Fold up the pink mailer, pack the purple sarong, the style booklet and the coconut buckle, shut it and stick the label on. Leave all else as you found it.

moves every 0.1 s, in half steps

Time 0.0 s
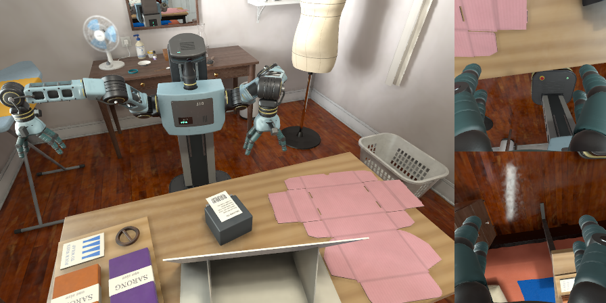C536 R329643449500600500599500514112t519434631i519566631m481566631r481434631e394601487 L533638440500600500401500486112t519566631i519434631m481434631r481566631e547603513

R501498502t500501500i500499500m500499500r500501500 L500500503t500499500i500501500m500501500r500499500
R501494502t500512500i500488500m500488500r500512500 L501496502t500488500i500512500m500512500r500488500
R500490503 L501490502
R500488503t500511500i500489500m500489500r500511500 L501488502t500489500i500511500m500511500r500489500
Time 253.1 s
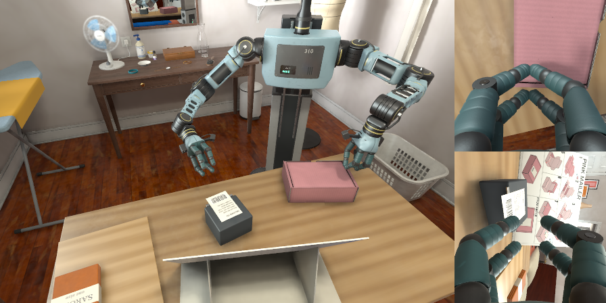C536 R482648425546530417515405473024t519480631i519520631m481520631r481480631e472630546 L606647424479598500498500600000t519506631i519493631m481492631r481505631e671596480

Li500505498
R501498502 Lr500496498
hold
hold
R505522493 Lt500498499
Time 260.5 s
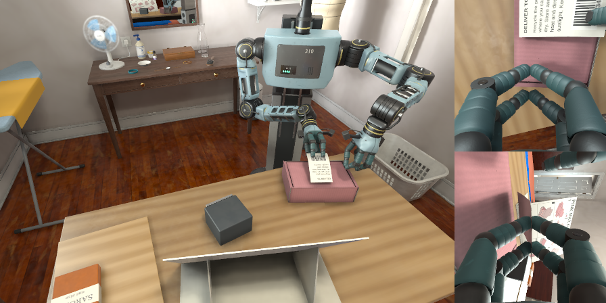C536 R582650442498524403500403476000t519496629i519506630m481506630r481496629e531655549 L606647424479598500498499600000t519506630i519493630m481492630r481505630e671596479

hold
hold
R497498503
R494498502
Rt500515492m500470478r500525483
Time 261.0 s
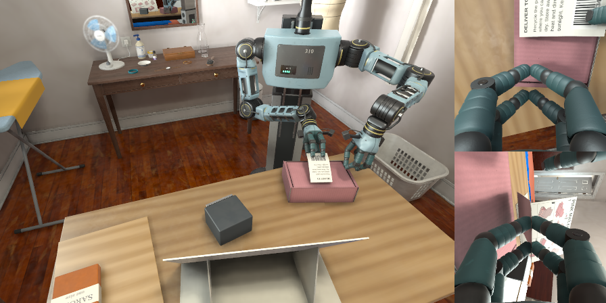C536 R582650442498524403500403476000t519496629i519506630m481506630r481496629e531655549 L606647424479598500498499600000t519506630i519493630m481492630r481505630e671596479

hold
hold
hold
R498504504502502499500 L467504504499502493500
R499510506504502499500 L434512505500504484500
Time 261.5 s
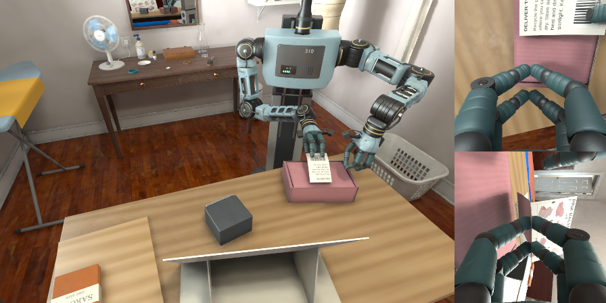C536 R582650442498524403500403476000t519496629i519506630m481506630r481496629e531655549 L606648424480598500498499600000t519506630i519493630m481492630r481505630e670596479

R499516508507502499500 L406516505499504477500
R498518507510500500500 L396518505498506476500
R498518510513500500500 L397518507498506476500
R500516510514500499500 L404516509497506477500
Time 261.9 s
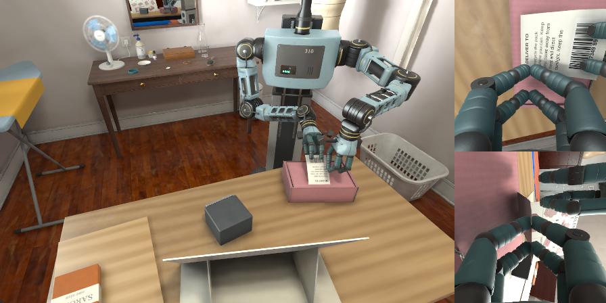C536 R582653443497529404499404471000t519496629i519506630m481506630r481496629e532655550 L590651424493600501501499600000t519506630i519493630m481492630r481505630e653596473

L433510506
R499506506506500501500 L463504505
R500502503503500500500 L487500503497500497500
hold
